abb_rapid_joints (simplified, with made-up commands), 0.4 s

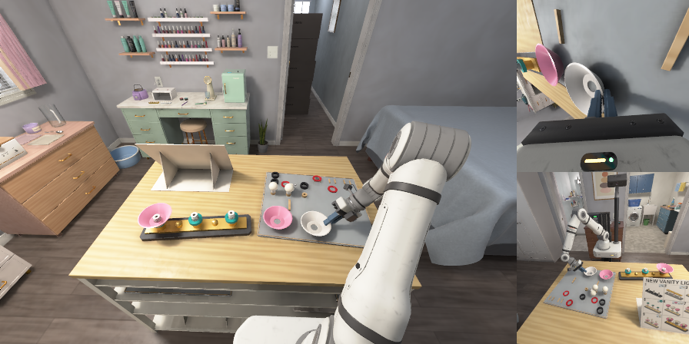R joints 29 40 106 33 63 -60, 497 -116 857, -9 61 -79, 10 -78 -62, 4. Torso joints 471. Base. Camera 10 153 1514, 78 3 -63, 3 -100 0
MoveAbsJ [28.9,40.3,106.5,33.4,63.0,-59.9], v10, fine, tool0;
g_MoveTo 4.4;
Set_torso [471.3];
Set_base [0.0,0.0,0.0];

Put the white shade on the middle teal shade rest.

MoveAbsJ [26.6,33.9,108.3,33.5,66.1,-55.9], v150, fine, tool0;
g_MoveTo 0.2;
